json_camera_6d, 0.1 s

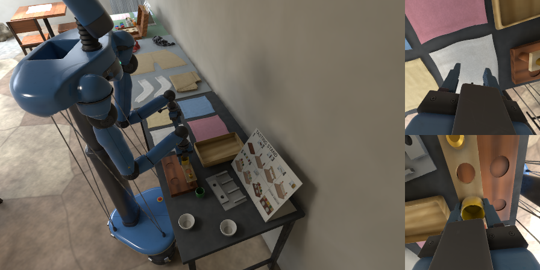R -103 152 1429, 3 73 68, -95 24 -21, 49. L -165 -73 1632, 17 75 64, -13 66 -74, 55. Base. Camera 2015, -3 -73 -68
{"right": {"position": [-0.103, 0.152, 1.429], "rotation": [0.321, 0.636, -0.702, -0.947, 0.241, -0.214], "gripper": 0.049}, "left": {"position": [-0.165, -0.073, 1.632], "rotation": [0.976, -0.041, -0.212, -0.132, 0.664, -0.736], "gripper": 0.055}, "base": [0.000, 0.000, 0.000]}

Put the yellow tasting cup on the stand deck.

{"right": {"position": [-0.103, 0.153, 1.430], "rotation": [0.321, 0.636, -0.702, -0.947, 0.239, -0.216], "gripper": 0.073}, "left": {"position": [-0.165, -0.073, 1.632], "rotation": [0.976, -0.041, -0.212, -0.132, 0.664, -0.736], "gripper": 0.055}, "base": [0.000, 0.000, 0.000]}
